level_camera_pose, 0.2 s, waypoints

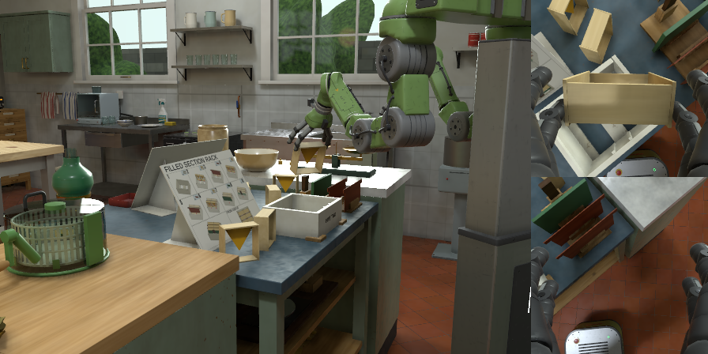R 515 131 1986, -24 82 52, 91 0 41, 126, tips 18 -74 147, 18 74 147, -18 74 147, -18 -74 147. L 158 223 1850, -24 82 52, 91 0 41, 125, tips 18 71 147, 18 -71 146, -18 -59 149, -18 59 149. Base. Camera 520, 0 18 98, 100 0 0
R629533747476582552591500541126t500500500i500500500m500500500r500500500 L539556712476582552591500541125t500500500i500500500m500500500r500500500 B500500500

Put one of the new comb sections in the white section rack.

R629533746476582552591500541126 L539556712476582552591500542126m500520502r500480502 B523467573
